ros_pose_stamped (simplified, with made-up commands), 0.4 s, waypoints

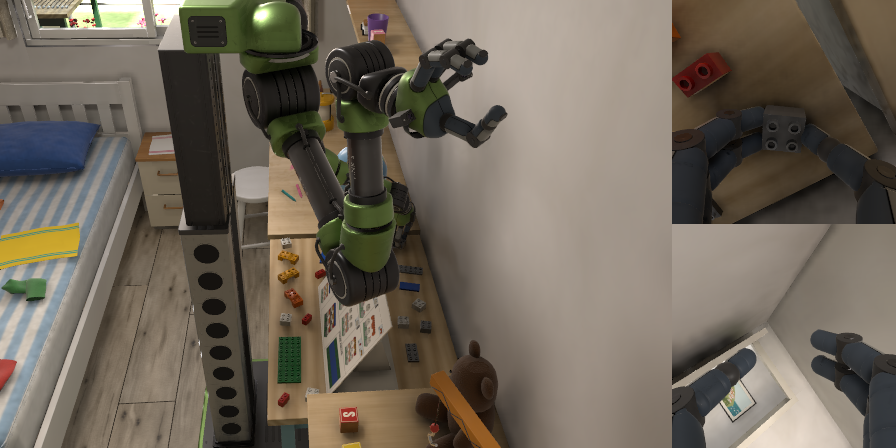R 308 -686 1037, 33 -78 53, -49 34 80, 44, tips 0 -31 146, 12 29 146, -12 29 146. L 463 305 22, 0 0 -100, 64 77 1, 26, tips 0 21 144, 12 -22 146, -12 -22 146. Base. Camera 108 -1271 1305, 7 79 -61, 100 -7 2
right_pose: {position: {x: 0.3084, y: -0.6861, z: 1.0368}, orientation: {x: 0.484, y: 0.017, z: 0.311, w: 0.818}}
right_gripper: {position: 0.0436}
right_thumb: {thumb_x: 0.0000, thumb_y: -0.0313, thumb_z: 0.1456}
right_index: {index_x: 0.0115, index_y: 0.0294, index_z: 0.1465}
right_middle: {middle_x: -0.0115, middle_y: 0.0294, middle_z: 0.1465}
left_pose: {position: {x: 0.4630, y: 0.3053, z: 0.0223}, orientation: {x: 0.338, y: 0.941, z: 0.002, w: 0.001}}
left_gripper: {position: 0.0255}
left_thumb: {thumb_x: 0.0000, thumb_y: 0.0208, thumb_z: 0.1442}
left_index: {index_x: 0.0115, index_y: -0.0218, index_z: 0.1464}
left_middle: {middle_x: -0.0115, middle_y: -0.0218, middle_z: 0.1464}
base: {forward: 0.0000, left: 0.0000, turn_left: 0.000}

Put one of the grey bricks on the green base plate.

right_pose: {position: {x: 0.3084, y: -0.6861, z: 1.0367}, orientation: {x: 0.484, y: 0.017, z: 0.311, w: 0.818}}
right_gripper: {position: 0.0439}
right_thumb: {thumb_x: 0.0000, thumb_y: -0.0304, thumb_z: 0.1451}
right_index: {index_x: 0.0115, index_y: 0.0297, index_z: 0.1465}
right_middle: {middle_x: -0.0115, middle_y: 0.0297, middle_z: 0.1465}
left_pose: {position: {x: 0.4581, y: 0.3035, z: 0.0446}, orientation: {x: 0.332, y: 0.943, z: 0.001, w: -0.001}}
left_gripper: {position: 0.0108}
left_thumb: {thumb_x: 0.0000, thumb_y: 0.0007, thumb_z: 0.1362}
left_index: {index_x: 0.0115, index_y: -0.0029, index_z: 0.1394}
left_middle: {middle_x: -0.0115, middle_y: -0.0029, middle_z: 0.1394}
base: {forward: -0.0001, left: 0.0000, turn_left: 0.000}
